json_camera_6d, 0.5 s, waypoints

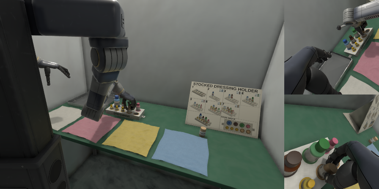R -92 98 1055, -1 93 36, 98 -6 17, 17, tips 15 30 124, 24 61 125, 6 63 125, -10 40 63, -21 39 57. L -506 -89 890, 17 85 50, -76 44 -48, 96, tips 15 12 123, 21 -106 124, 4 -106 125, -13 -107 122, -28 -104 102. Base. Camera 541, 3 -93 -36
{"right": {"position": [-0.092, 0.098, 1.055], "rotation": [-0.179, -0.353, 0.918, 0.984, -0.056, 0.170], "gripper": 0.017, "thumb": [0.015, 0.030, 0.124], "index": [0.024, 0.061, 0.125], "middle": [0.006, 0.063, 0.125], "ring": [-0.010, 0.040, 0.063], "little": [-0.021, 0.039, 0.057]}, "left": {"position": [-0.506, -0.089, 0.890], "rotation": [0.626, 0.295, -0.722, -0.760, 0.437, -0.481], "gripper": 0.096, "thumb": [0.015, 0.012, 0.123], "index": [0.021, -0.106, 0.124], "middle": [0.004, -0.106, 0.125], "ring": [-0.013, -0.107, 0.122], "little": [-0.028, -0.104, 0.102]}, "base": [0.000, 0.000, 0.000]}

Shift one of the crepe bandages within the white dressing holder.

{"right": {"position": [-0.092, 0.101, 1.056], "rotation": [-0.179, -0.354, 0.918, 0.984, -0.056, 0.170], "gripper": 0.015, "thumb": [0.015, 0.031, 0.123], "index": [0.024, 0.060, 0.125], "middle": [0.006, 0.063, 0.125], "ring": [-0.010, 0.041, 0.063], "little": [-0.021, 0.039, 0.057]}, "left": {"position": [-0.506, -0.089, 0.890], "rotation": [0.626, 0.295, -0.721, -0.760, 0.436, -0.481], "gripper": 0.096, "thumb": [0.015, 0.012, 0.123], "index": [0.021, -0.106, 0.124], "middle": [0.004, -0.106, 0.125], "ring": [-0.013, -0.107, 0.122], "little": [-0.028, -0.104, 0.102]}, "base": [0.000, 0.000, 0.000]}
